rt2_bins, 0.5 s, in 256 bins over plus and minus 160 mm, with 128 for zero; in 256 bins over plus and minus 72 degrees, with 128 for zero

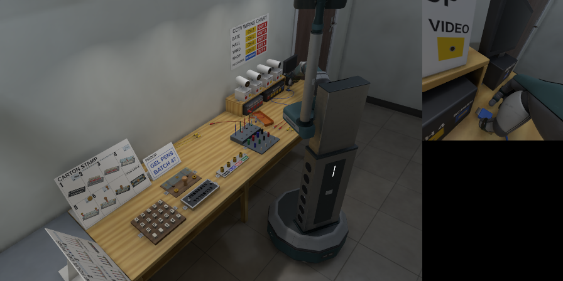R 815 -241 29, 25 25 -93, 70 -71 -1, 17, tips 15 24 124, 15 69 126, 6 43 74. Base. Camera -1246 1005 1243, 78 -21 -59, -30 -95 -6

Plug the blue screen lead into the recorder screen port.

0 130 129 118 128 128 129 211 128 128 128 128 128 128 128 128 128 128 128 128
